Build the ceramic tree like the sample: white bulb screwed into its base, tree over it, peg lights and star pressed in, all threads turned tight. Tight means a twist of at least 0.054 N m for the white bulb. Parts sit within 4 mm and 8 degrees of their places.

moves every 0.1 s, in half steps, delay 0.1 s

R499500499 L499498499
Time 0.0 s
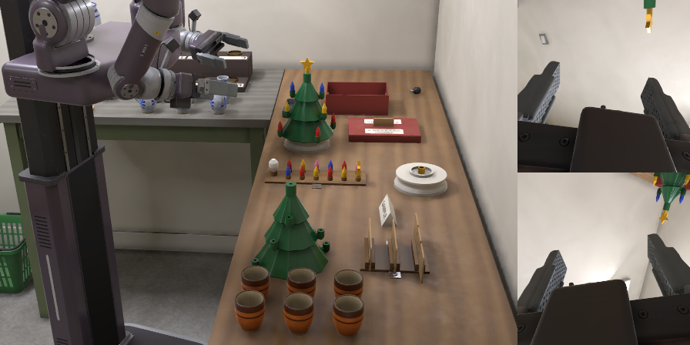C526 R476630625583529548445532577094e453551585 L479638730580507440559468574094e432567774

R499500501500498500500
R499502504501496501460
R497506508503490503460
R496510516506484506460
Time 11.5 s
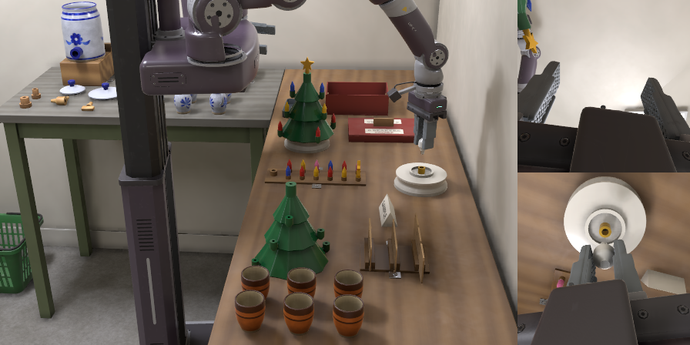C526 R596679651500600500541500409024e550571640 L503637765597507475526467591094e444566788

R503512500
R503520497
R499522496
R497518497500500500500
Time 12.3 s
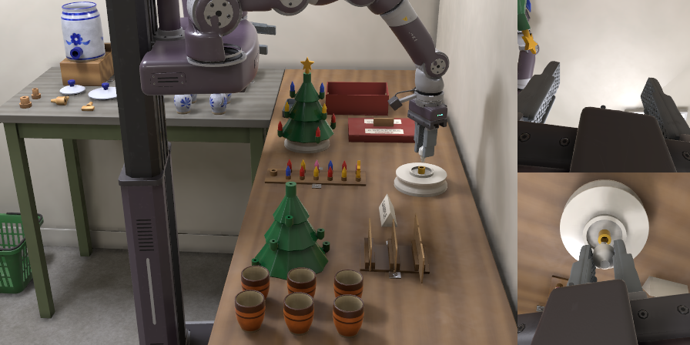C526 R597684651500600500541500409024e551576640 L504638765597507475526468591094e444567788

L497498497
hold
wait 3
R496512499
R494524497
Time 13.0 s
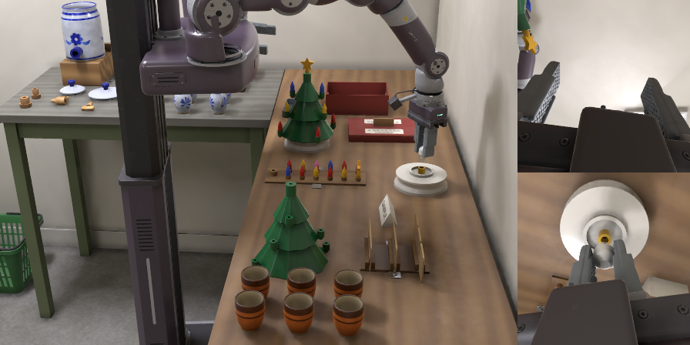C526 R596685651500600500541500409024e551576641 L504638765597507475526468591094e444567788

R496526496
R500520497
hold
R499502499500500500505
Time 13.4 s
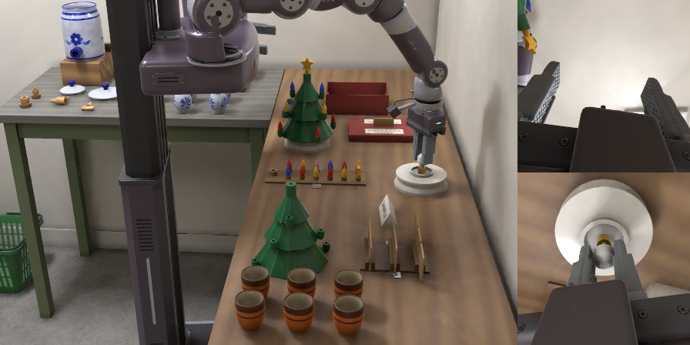C526 R596689651500600500541500409024e551580641 L504638765597507475526468591094e444567788

hold
hold
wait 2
R499502499500542500500
R500502500500582500500
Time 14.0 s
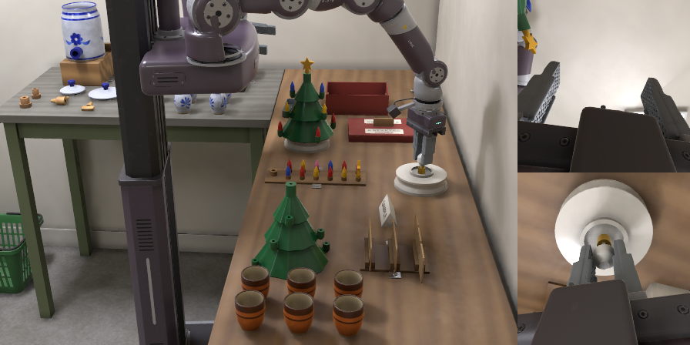C526 R596689651500600500539500408024e551580641 L504638765597507475526468591094e444567788

R500502500500600500500
R500502500500602500500
R500502500500602500500
R500502500500602500500
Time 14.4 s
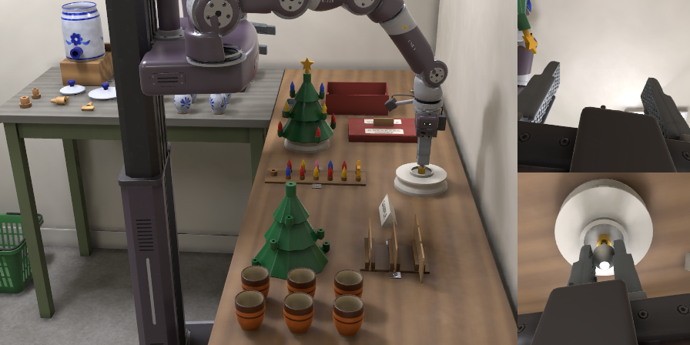C526 R596689651500600500469500405024e551580640 L504638765597507475526468591094e444567788

R500502500500602500500
R500502500500602500500
R500502500500602500500
R500502500500602500500
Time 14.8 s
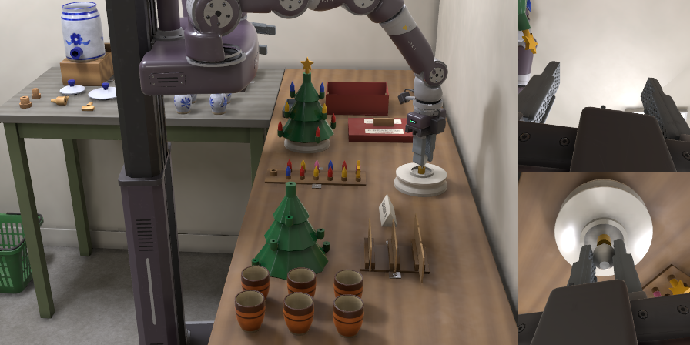C526 R596689651500600500418499443024e551580640 L504638765597507475526468591094e444567788

R501502501500602500500
R503502500500602500500
R501502499500602500500
R501502499501602499500
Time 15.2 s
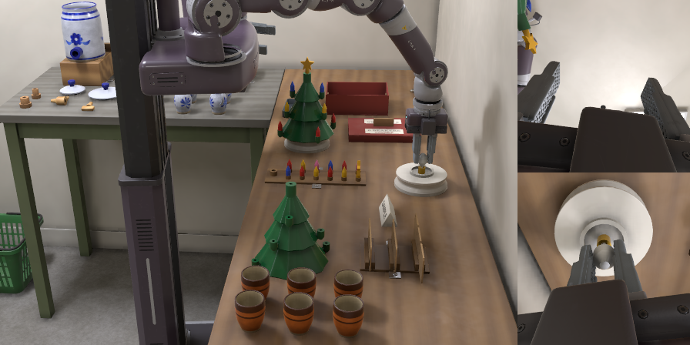C526 R596689651499600500403499522024e551581640 L504638765597507475526468591094e444567788

R501502499500604500500
R501502499500600500500
R501502499499578499500
R501502499499554499510
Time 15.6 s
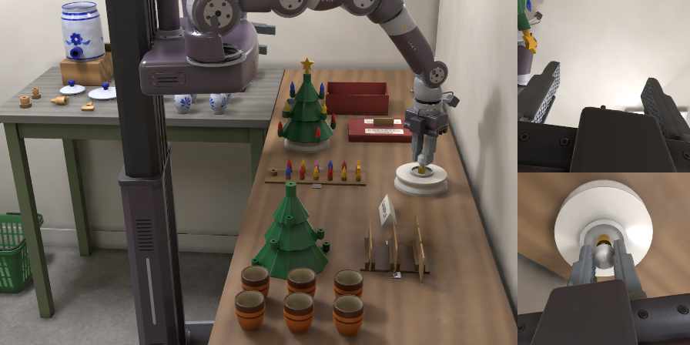C526 R596689651499600500441500581024e551580640 L504638765597507475526468591094e444567788

R501502499500528500500
hold
hold
R497498497501494499500
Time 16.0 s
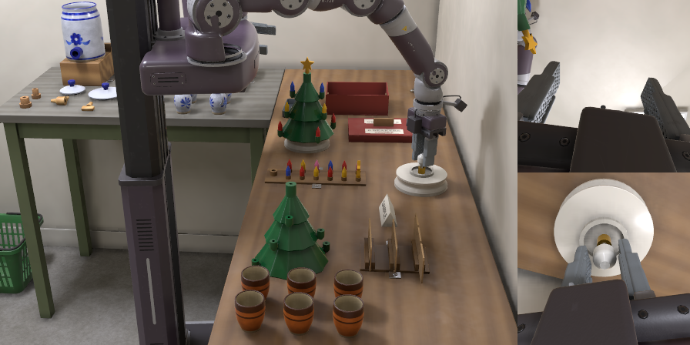C526 R596690651499600500456500590034e551581640 L504638765597507475526468591094e444567788

R497498497501456499500
R499498499499414499500
R500496497499394499500
R499496499500390500500
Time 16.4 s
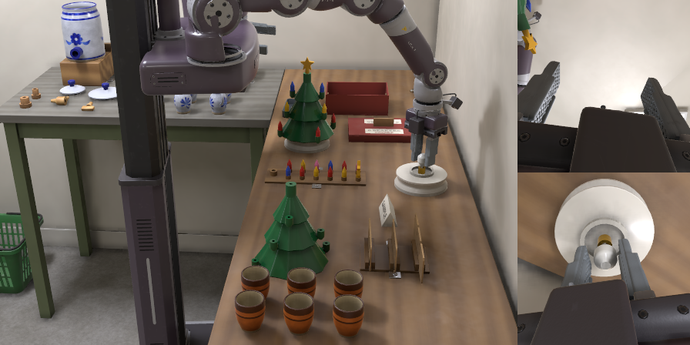C526 R596690651500600500424500565034e551581641 L504638765597507475526468591094e444567788

R499498499501390501500
R499498499500390500500
R497498497501390499500
R499496499501390499500
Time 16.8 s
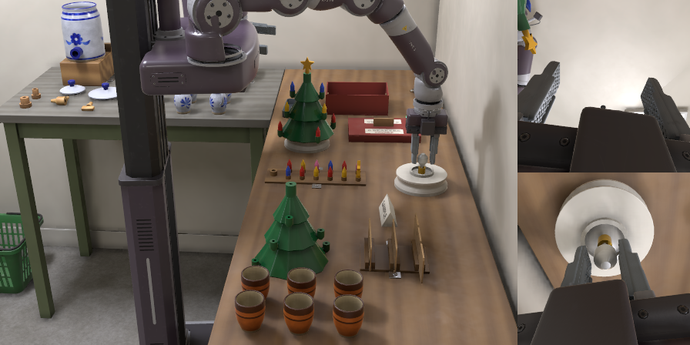C526 R596690651500600499401500490034e551580640 L504638765597507475526468591094e444567788

R499498499500390500500
R499498499500390500500
R497500497500390500500
R500498497500390500500
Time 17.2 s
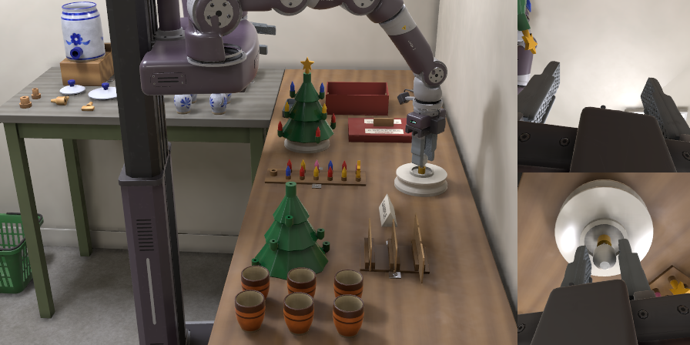C526 R596689651500600500438500421034e550580640 L504638765597507475526468591094e444567788

R499498499500390500500
R499498499500390500500
R499500499500390500500
R499498499500390500500
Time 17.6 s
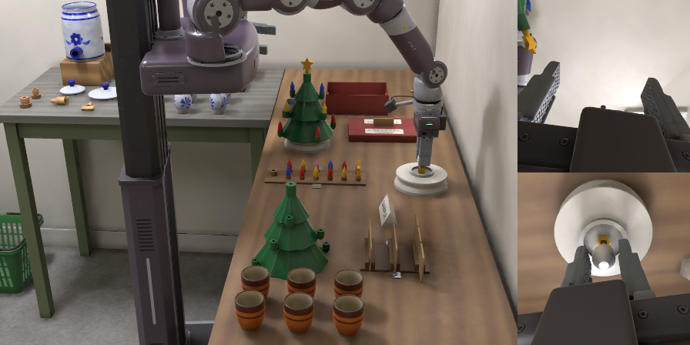C526 R596689651500600500515500401034e550581640 L504638765597507475526468591094e444567788

R497498497500390500500
R497498497500390500500
R499500499500390500500
R499498499500390500500
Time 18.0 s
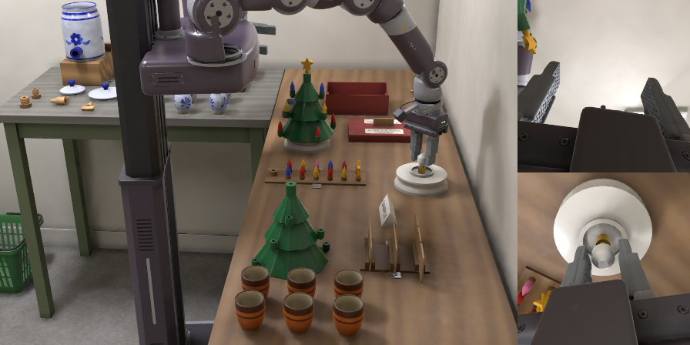C526 R596689651500600500582500442034e550581640 L504638765597507475526468591094e444567788

R499498499500390500500
R499498499501390499500
R499500499501390499500
R500498497500390500500
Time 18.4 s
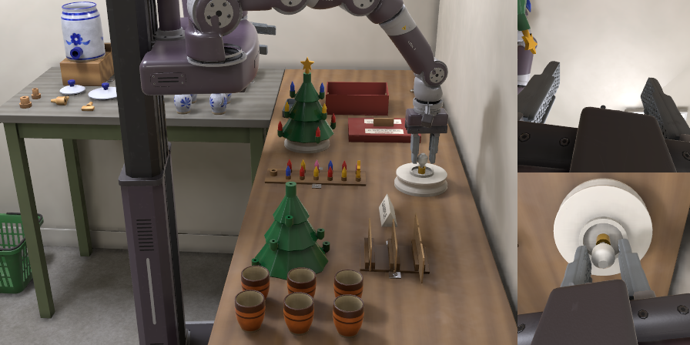C526 R596689651500600500598500519034e550581640 L504638765597507475526468591094e444567788

R500498497500390500500e504496501 Le501500499
R499498499501390499500
R497500497501390499500
R497498497500394500500
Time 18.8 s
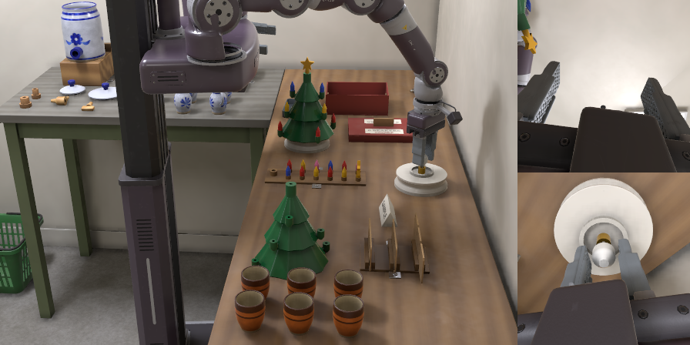C526 R596689651500600500562500578034e551580640 L504638765597507475526468591094e444566787

R499498499500416500500
R499498499500444500500
R499498499500472500500
hold
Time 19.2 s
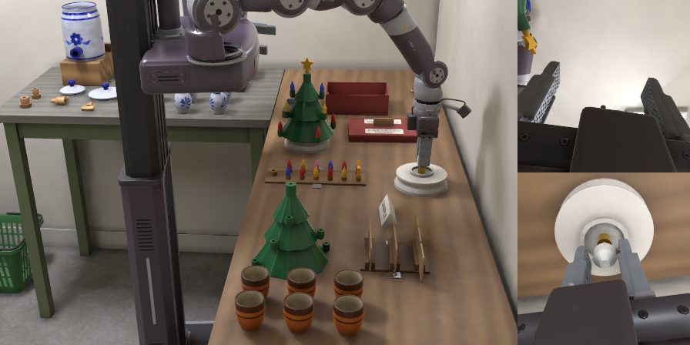C526 R596689651500600500503500600034e551580640 L504638765597507475526468591094e444567787

hold
hold
R499498499501502499487
hold
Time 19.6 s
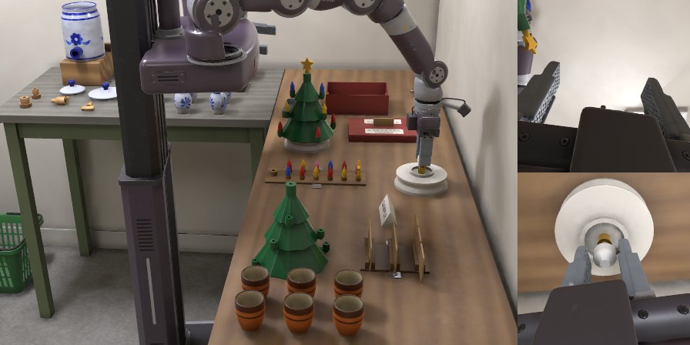C526 R596689651500600500502500600024e551580640 L504638765597507475526468591094e444566787

R499498496500500500500
hold
R500500497500524500495
R499500499500566500500
R499500499500598500500
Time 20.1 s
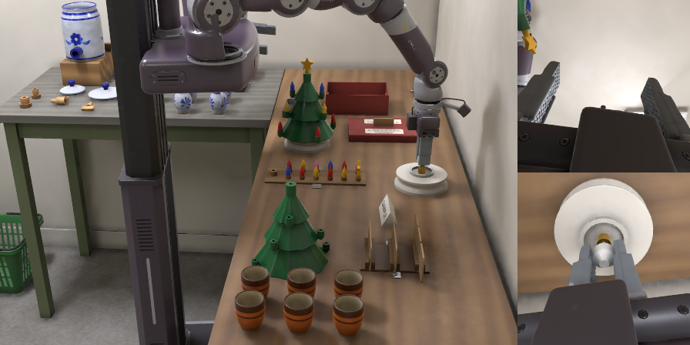C526 R596689651500600500515500599024e551580640 L504638765597507475526468591094e444566787

R499502499500610500500
R499502499500610500500
R499502499500610500500
R499502499500610500500
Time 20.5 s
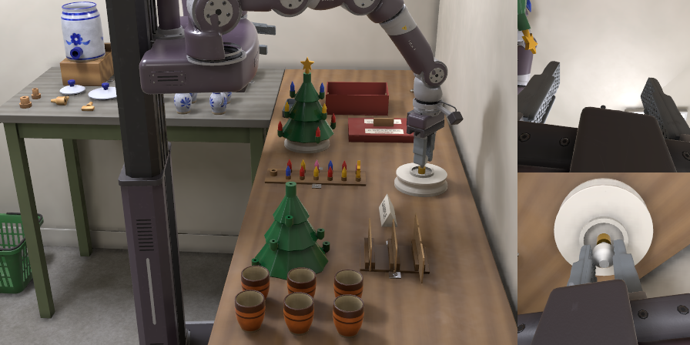C526 R596689651500600500575500567024e551580640 L504638765597507475526468591094e444567787

R499502499500610500500
R499502499500610500500
R499502499500610500500
R499502499500610500500
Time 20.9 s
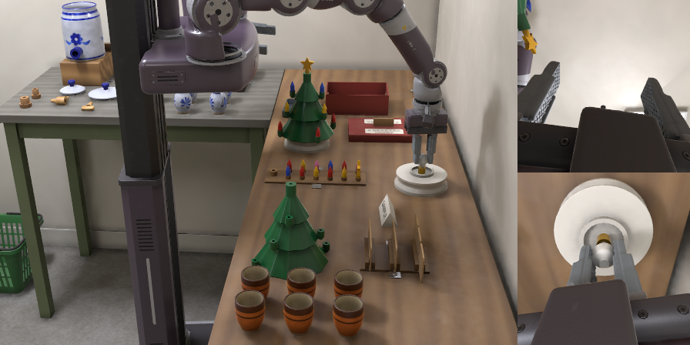C526 R596689651500600500598500482024e551580640 L504638765597507475526468591094e444567787

R501502499501610501500
R501502499501610501500
R501502499500610500500
R500502497500610500500
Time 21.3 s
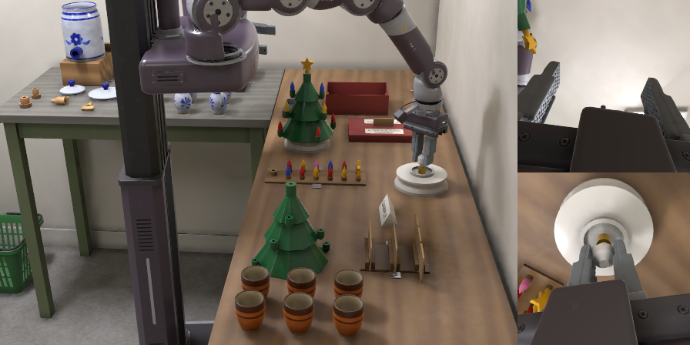C526 R596690651500600500555500417024e551581640 L504638765597507475526468591094e444567787

R500502497500610500500
R500502497500610500500
R500502497500610500500
R500502497500612500500
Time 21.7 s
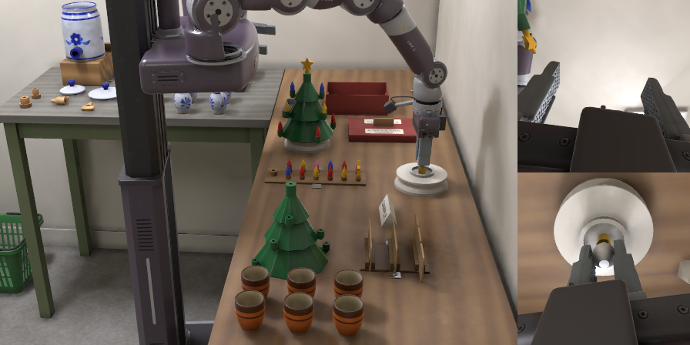C526 R596690651500600500478500402024e551581640 L504638765597507475526468591094e444566787

R500502497500612500500
R500502497500610500500
R500502497500610500500
R500502497500610500500
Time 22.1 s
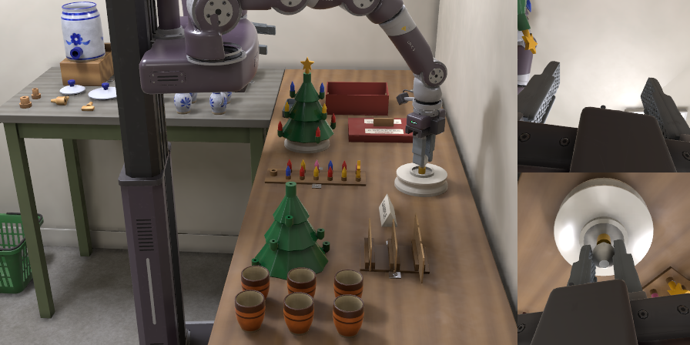C526 R596690651500600500414500449024e550581640 L504638765597507475526468591094e444566787

R500502497500610500500
R500502497500610500500
R499502496499610501500
R499502496499610501500
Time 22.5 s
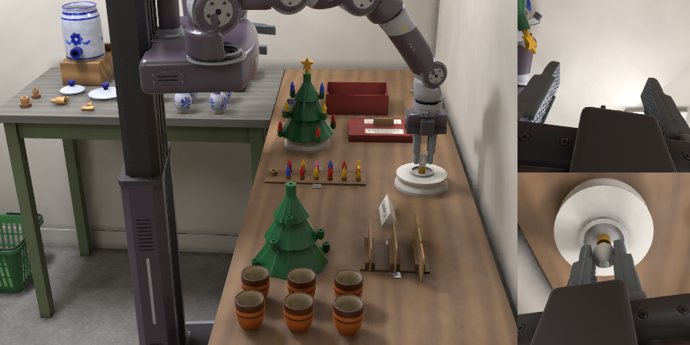C526 R596690651500600500404500527024e550581640 L504638765597507475526468591094e444566787

R499502496500610500500
R499502496500596500500
R497502497500570500500
R497502497500540500510
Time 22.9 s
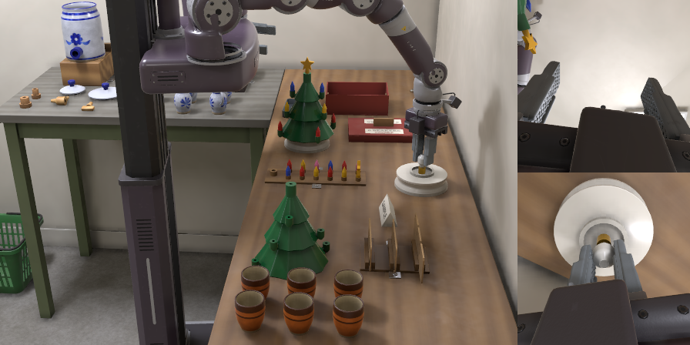C526 R596690651500600500446500584024e550581640 L504638765597507475526468591094e444566787

hold
R499502499500504500500
hold
R499498499500476500500
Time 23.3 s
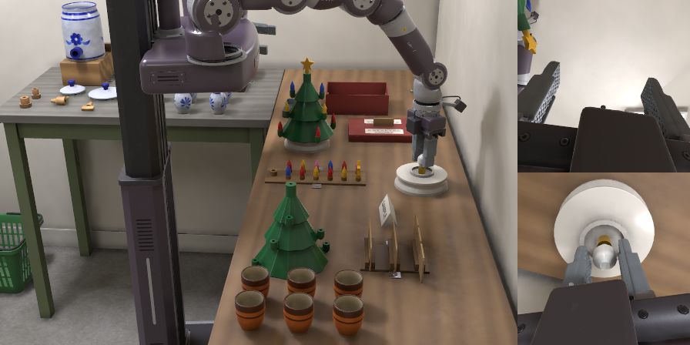C526 R596690651500600500457500590034e550581640 L504638765597507475526468591094e444566787

R499496499500432500500
R499496499500400500500
R499496499501390501500
R497498497501390501500
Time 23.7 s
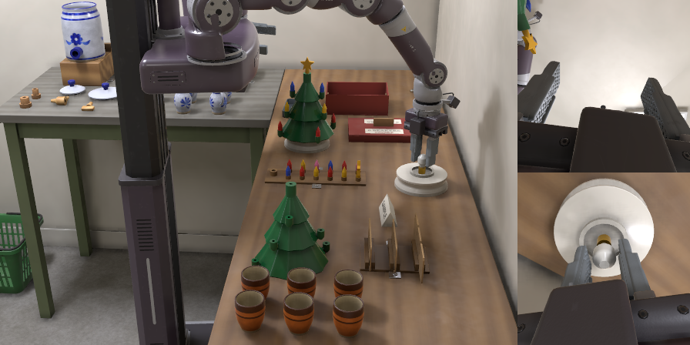C526 R596690651500600499418500557034e550581640 L504638765597507475526468591094e444566787

R497498497501390499500
R499498499501390499500
R499498499500390500500
R499498499500390500500
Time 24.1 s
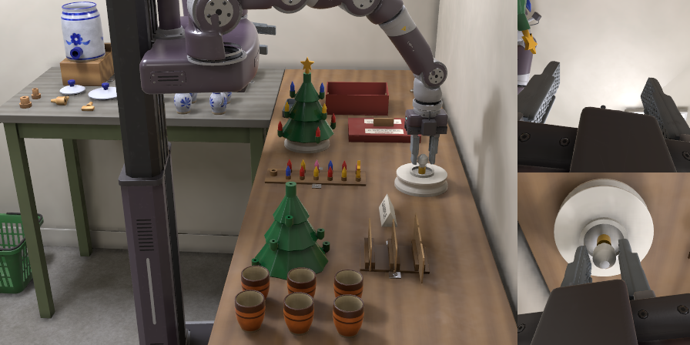C526 R596690651500600500402500480034e550581640 L504638765597507475526468591094e444566787

R499498499500390500500
R500498497500390500500
R497498497500390500500
R497498497500390500500
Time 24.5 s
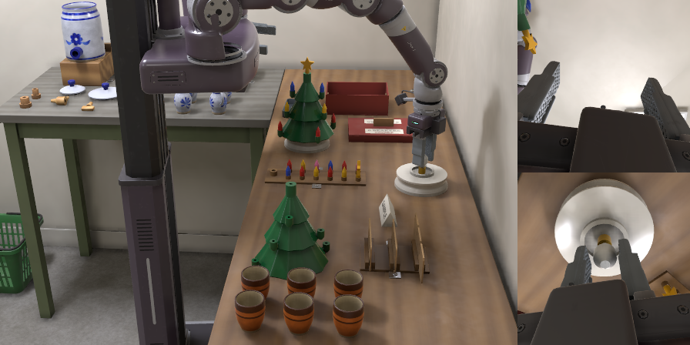C526 R596690651500600500439500421034e550581640 L504638765597507475526468591094e444566787

R499498499501390499500
R499498499501390499500
R500498497500390500500
R500498497500390500500
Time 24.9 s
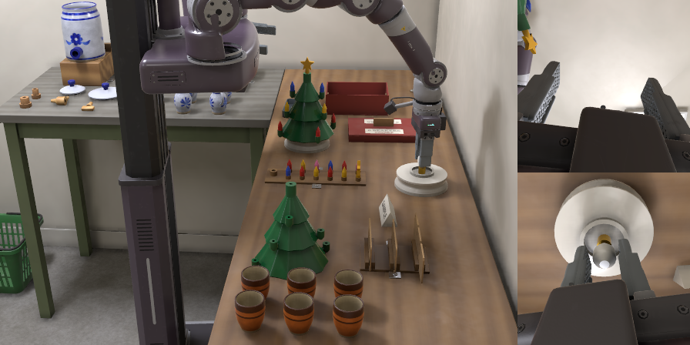C526 R596690651500600500524500403034e550581640 L504638765597507475526468591094e444566787

R499500499500390500500
R499498499500390500500
R499498499500390500500
R499498499500390500500
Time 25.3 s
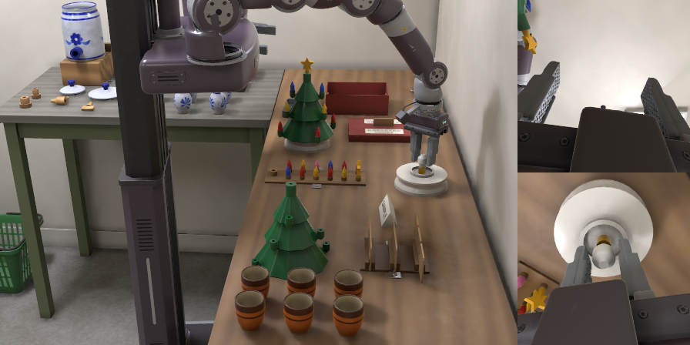C526 R596690651500600500587500451034e550581640 L504638765597507475526468591094e444566787

R497500497500390500500
R497500497500390500500
R499498499501390499500
R499498499501390499500
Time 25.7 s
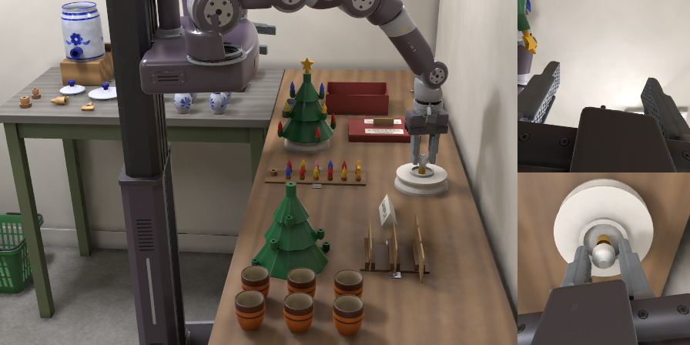C526 R596690651499600500596501529034e550582640 L504638765597507475526468591094e444566787

R499498499501390499500
R499498499500390500500
R499498499500390500500
R499500499500404500500
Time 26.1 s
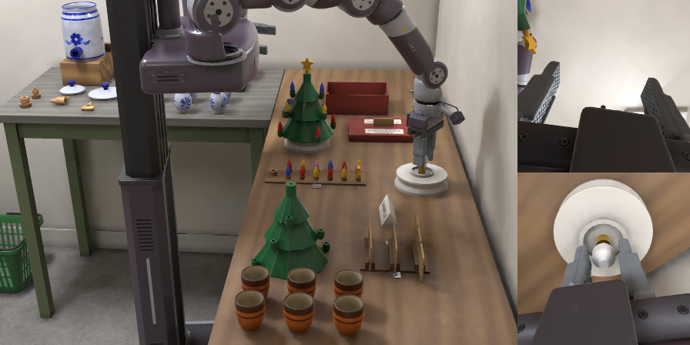C526 R596690651500600500546500589034e550582640 L504638765597507475526468591094e444567787

R499498499501430499500
R499498499501460499500
R499498496500484500500
R497500497500496500500
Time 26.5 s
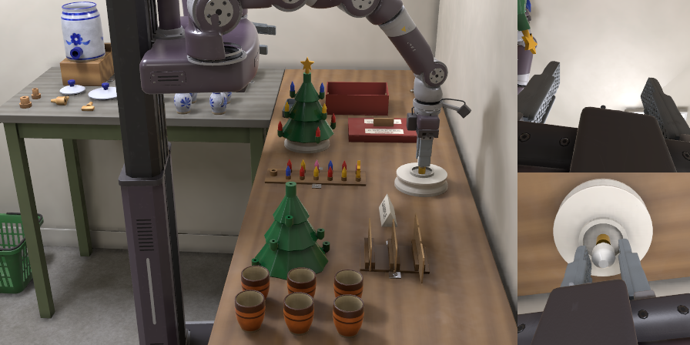C526 R596690651500600500503500600034e550582640 L504638765597507475526468591094e444567787

R499498499
hold
R499498499500500500487
hold
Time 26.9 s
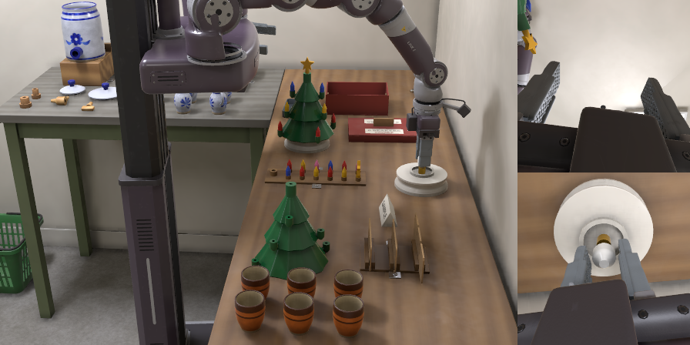C526 R596690651500600500502500600034e550581640 L504638765597507475526468591094e444567787

hold
hold
R499500499500524500500
R499500499500568500495
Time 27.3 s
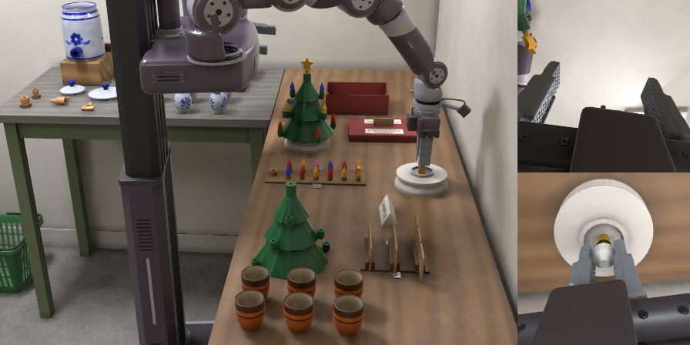C526 R596690651500600500502500600024e550581640 L504638765597507475526468591094e444567787

R499500499500600500500
R499502499500608500500
R499502499500610500500
R499502499500610500500
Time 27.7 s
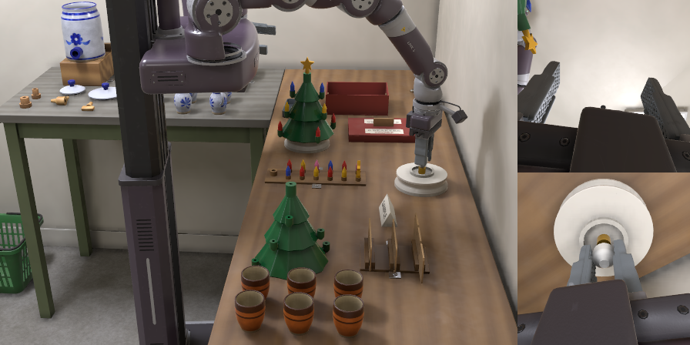C526 R596690651500600500567500574024e550582640 L504638765597507475526468591094e444567787

R499502499500610500500
R499502499500610500500
R499502499500610500500
R499502499501610501500
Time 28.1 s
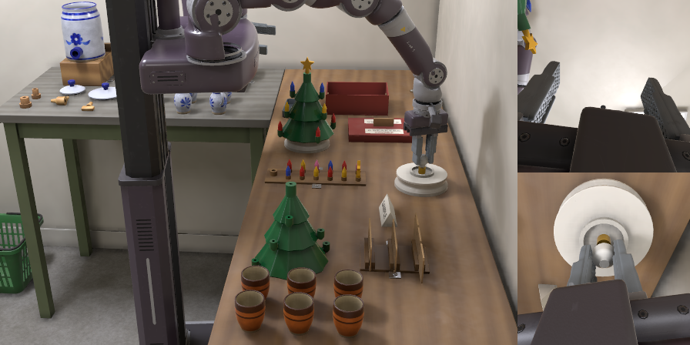C526 R596690651500600500599500512024e550581640 L504638765597507475526468591094e444567787

R499502499501610501500
R499502499500610500500
R499502499500610500500
R499502499501610501500
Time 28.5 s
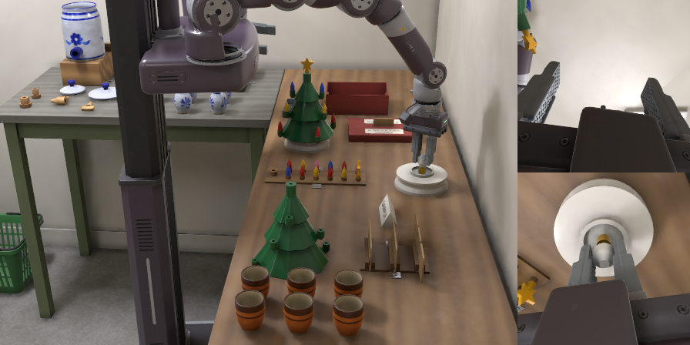C526 R596690651501600500571499429024e550582640 L504638765597507475526468591094e444567787

R499502499501610501500
R499502499501612501500
R499502499500610500500
R499502499500610500500
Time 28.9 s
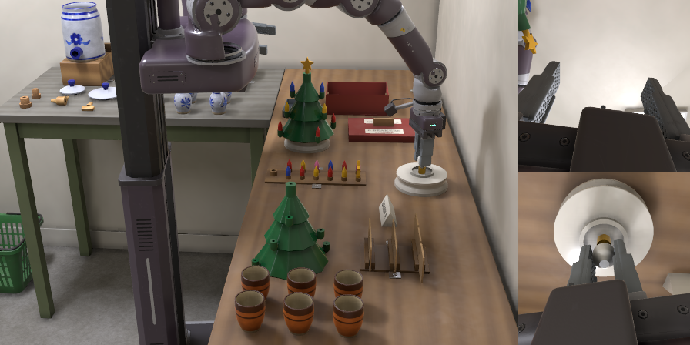C526 R596690651500600500498500400024e550582640 L504638765597507475526468591094e444567787

R500502497501610501500
R500502497501610501500
R500502497500610500500
R500502497499610499500
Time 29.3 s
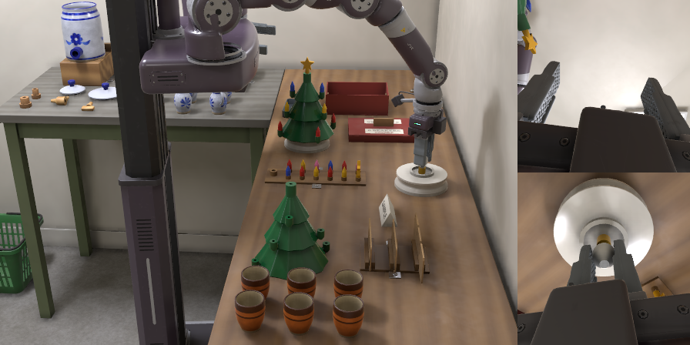C526 R596690651499600500426500432024e550582640 L504638765597507475526468591094e444566787

R500502497500610500500
R500502497500610500500
R500502497500610500500
R500502497500612500500
